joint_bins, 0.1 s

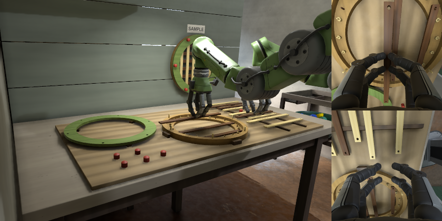R joints 0 -28 88 53 119 149 -46, 462 -197 90, 0 0 -100, -97 26 0, 22, tips 18 -19 147, 18 19 146, -18 19 146, -18 -19 146. L joints -21 47 -1 67 119 149 124, 609 -1 83, 0 1 -100, -96 27 0, 3, tips 18 9 145, 18 -10 145, -18 -9 145, -18 12 145. Torso joints 671. Base. Camera 28 810 350, 66 -70 -25, -72 -69 3

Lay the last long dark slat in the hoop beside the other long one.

128 128 128 128 128 128 128 45 128 128 128 128 128 128 128 128 128 128 128 128 122 137 123 118 138 115 144 0 128 128 128 128 128 128 128 128 128 128 128 128 128 128 128 128
